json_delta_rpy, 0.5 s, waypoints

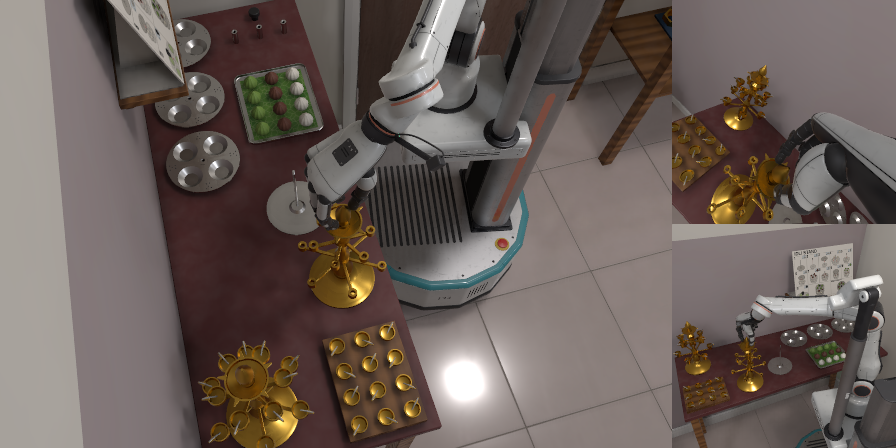R 363 493 310, 0 1 -100, 92 40 0, 17, tips 12 38 177, 31 89 178, 10 63 99, -14 59 87, -31 57 79. Base. Camera 414 1077 1358, -3 -47 -88, -100 7 0

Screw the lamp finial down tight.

{"arm": {"position": {"x": 0.2, "y": -0.1, "z": -0.5}, "grip": 0.00, "thumb": {"thumb_x": -2.3, "thumb_y": 16.4, "thumb_z": -0.9}, "index": {"index_x": 4.7, "index_y": -17.4, "index_z": -2.0}, "middle": {"middle_x": 0.0, "middle_y": -0.1, "middle_z": -0.4}, "ring": {"ring_x": -0.1, "ring_y": 0.0, "ring_z": -0.3}, "little": {"little_x": 0.5, "little_y": 0.5, "little_z": -0.5}}}
